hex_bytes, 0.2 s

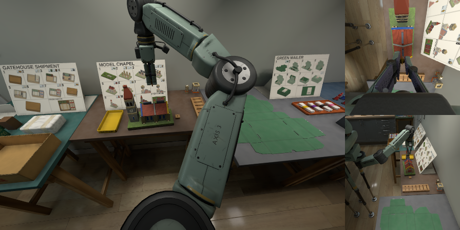R -97 244 503, 0 100 0, -12 0 99, 10. Base. Head -5 43. Camera 1346, 0 68 73, 100 0 0

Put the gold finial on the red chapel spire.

A3B7FC7108047FA7EAFF0800800800800800
